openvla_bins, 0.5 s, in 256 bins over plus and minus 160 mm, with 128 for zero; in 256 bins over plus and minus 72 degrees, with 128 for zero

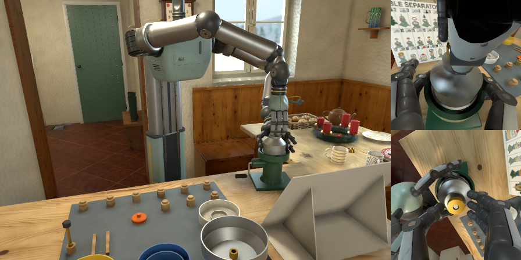R 331 -1 1148, 1 96 28, -6 28 -96, 45, tips 0 -32 145, 23 30 147, 0 30 147, -23 30 147. L 331 64 1173, -10 61 -78, -99 -3 11, 84, tips 0 52 145, 23 -78 145, 0 -49 147, -23 -78 145. Base. Camera 607, -2 -95 -31

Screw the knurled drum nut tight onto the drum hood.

128 128 128 129 203 150 36 128 135 128 128 121 128 128 124 128 128 121 128 128 128 128 128 128 128 139 128 128 128 128 128 128 128 128 128 128 128 128 128 128 128
